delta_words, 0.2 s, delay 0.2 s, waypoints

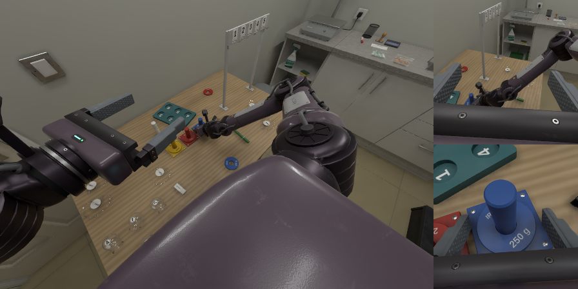R -93 669 579, -38 64 67, 87 0 50, 90. L -116 181 190, 47 18 86, 88 3 -48, 110. Camera 1491, 0 83 56, 100 0 0

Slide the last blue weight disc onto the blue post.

R right 20 up 26 near 34 tipaway 0 L right 0 tipaway 0
